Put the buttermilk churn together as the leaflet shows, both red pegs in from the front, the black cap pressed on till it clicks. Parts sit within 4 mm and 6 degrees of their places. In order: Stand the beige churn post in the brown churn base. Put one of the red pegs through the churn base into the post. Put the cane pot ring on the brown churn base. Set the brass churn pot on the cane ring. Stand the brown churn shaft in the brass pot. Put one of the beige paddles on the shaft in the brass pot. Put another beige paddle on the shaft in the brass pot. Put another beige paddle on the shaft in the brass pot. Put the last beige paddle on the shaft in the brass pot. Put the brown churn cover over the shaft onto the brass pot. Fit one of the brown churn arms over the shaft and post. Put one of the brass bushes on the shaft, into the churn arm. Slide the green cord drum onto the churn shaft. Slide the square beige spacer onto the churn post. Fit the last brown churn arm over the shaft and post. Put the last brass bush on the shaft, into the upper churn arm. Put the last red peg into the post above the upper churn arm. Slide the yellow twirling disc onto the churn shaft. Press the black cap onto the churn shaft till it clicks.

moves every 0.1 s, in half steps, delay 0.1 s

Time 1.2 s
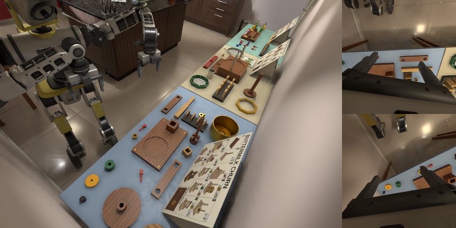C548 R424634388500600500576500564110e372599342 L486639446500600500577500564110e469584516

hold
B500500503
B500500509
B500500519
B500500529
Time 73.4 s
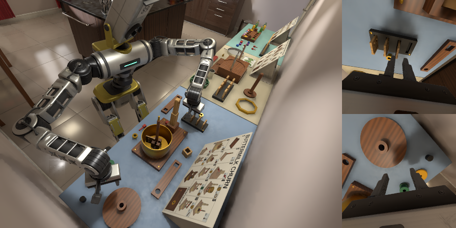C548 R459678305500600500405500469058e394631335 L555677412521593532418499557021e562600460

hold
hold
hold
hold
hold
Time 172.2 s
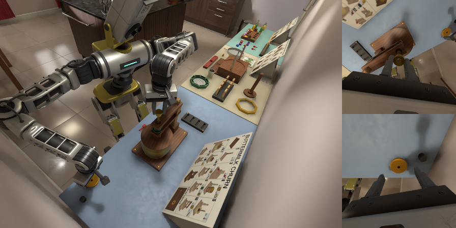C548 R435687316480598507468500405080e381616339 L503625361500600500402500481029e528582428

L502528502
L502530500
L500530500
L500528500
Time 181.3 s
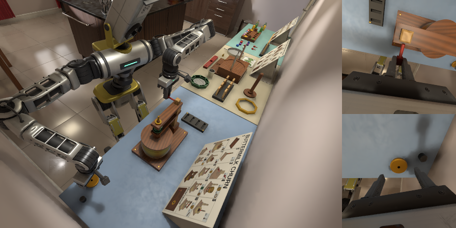C548 R435687316480598507468500405080e381616339 L512640402500600500444500417015e553578461

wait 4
L502502500500498498500
L504502498
hold
L504500498
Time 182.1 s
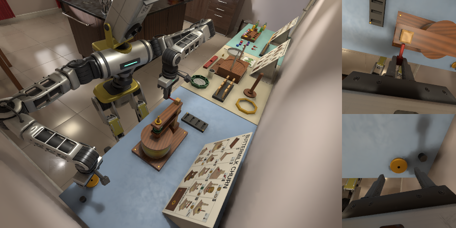C548 R435687316480598507468500405080e381616339 L512640402501600500445500417015e552578461

L508500495
L509500493
L509500493
L510500495
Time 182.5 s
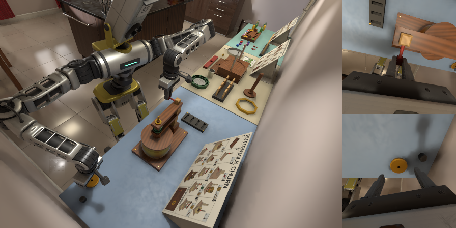C548 R435687316480598507468500405080e381616339 L513640401501600500445500417015e553578461

L510500495
L509500493
L509500493
L509500493
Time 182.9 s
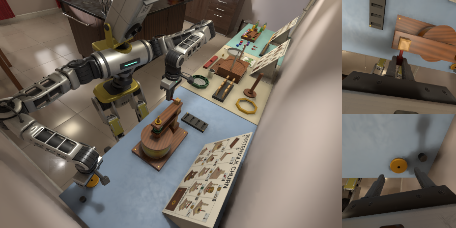C548 R435687316480598507468500405080e381616339 L515640400501600500445500417015e553579461

L510500495
L508500495
L507500493
L509500493
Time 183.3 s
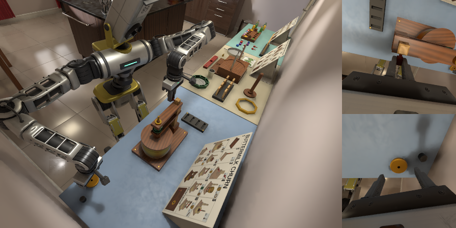C548 R435687316480598507468500405080e381616339 L517640399501600500445500417015e553579461

L509500493
L509500493
L509500493
L510500495
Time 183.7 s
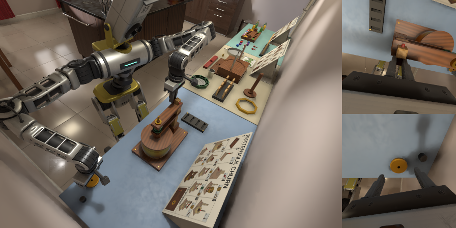C548 R435687316480598507468500405080e381616339 L519640397501600500445500417015e554580460

L508500495
L508500495
hold
hold
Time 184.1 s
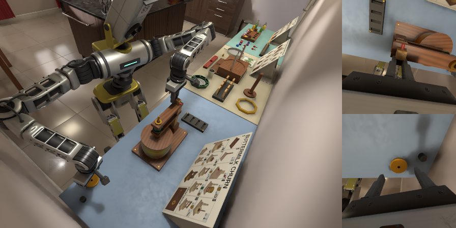C548 R435687316480598507468500405080e381616339 L521640396501600500445500417015e554581460

R498520500 L502500498
R494538503 L500500500
R492542503
R492538503
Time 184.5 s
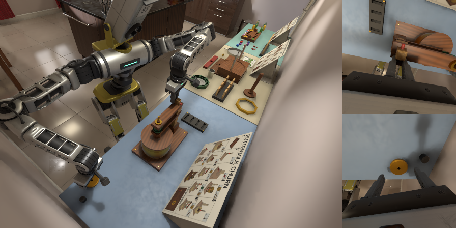C548 R435691316480598507468500405080e382617339 L521640396501600500445500417015e554581460

R492534503
R494530501
R496518500
R500506500500500500460 L500500500500500500514
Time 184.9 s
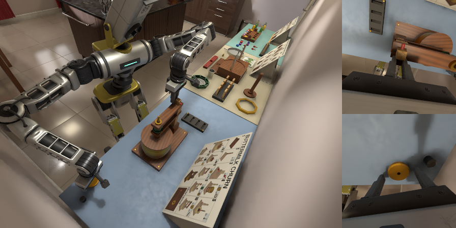C548 R433698317480598507468500405080e382619338 L521640396501600500445500417015e554580460

R500500500500500500460
R500500500500500500460
R500500500500500500490
R500500500500500500490
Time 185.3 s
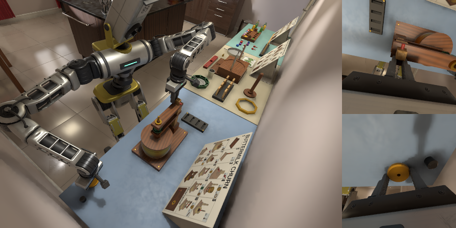C548 R433699317480598507468500405057e382619338 L521640396501600500445500417015e554580460

R500500500500500500490
R500496500 L500498500
R500476500 L500480500
R502452502 L500458500
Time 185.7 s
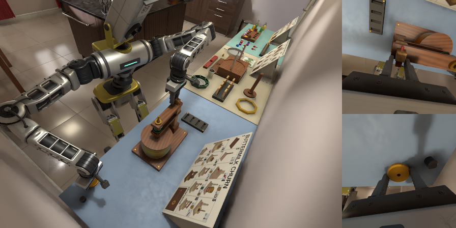C548 R433699317480598507468500405057e382619338 L521640396501600500445500417029e554580460

R509436507e492480505 L502444504e494490503
R519430512e500478500 L507442511500500500512e492478519
R536432523e514480495 L517442524
R554436535500500500500e531482487 L524442538500500500524
